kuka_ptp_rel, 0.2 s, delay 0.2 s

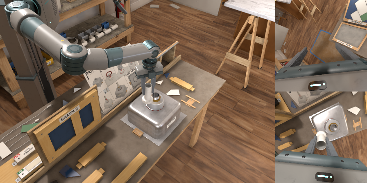R joints 85 45 -95 80 -92 82 -76, 689 -353 1101, -1 0 -100, 93 36 -1, 37. L joints 53 88 -67 134 -137 78 50, 492 531 1152, 47 33 -82, 3 -93 -36, 128. Torso joints 927. Base. Camera 686 -1261 1979, -4 72 -70, 100 6 0

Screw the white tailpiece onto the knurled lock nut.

R: PTP_REL {A1 -0.74, A2 -2.75, A3 0.02, A4 -2.83, A5 -0.32, A6 -0.63, A7 -6.05}
R: GRIP(31.5)
L: PTP_REL {A1 0.00, A2 0.02, A3 0.00, A4 0.05, A5 -0.01, A6 0.02, A7 0.03}
